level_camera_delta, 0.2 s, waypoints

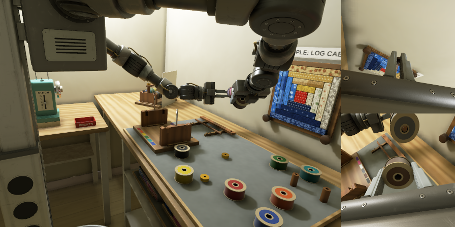R 277 190 783, -1 62 79, 100 -1 2, 56. L 302 224 1054, 100 0 2, -1 -94 34, 8. Base. Camera 1206, 1 31 95, 100 -4 0

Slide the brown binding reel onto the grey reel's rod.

R517471510520500501491 L500500500499500500492 B500500500
